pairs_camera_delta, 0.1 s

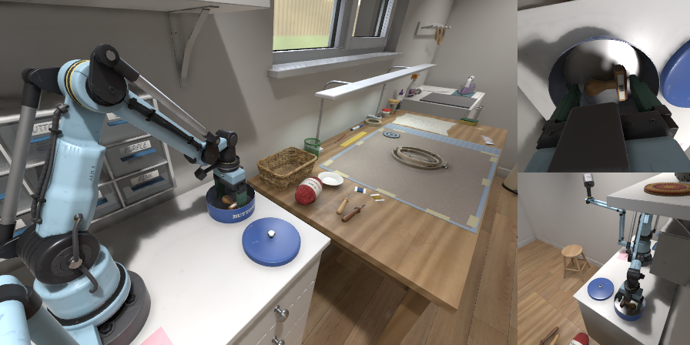R -90 89 725, -1 85 53, 73 36 -58, 91. Camera 489, 0 -85 -53

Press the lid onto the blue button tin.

position x=+3 y=-33 z=-25 rotation rx=+0.0 ry=-0.1 rz=+0.0
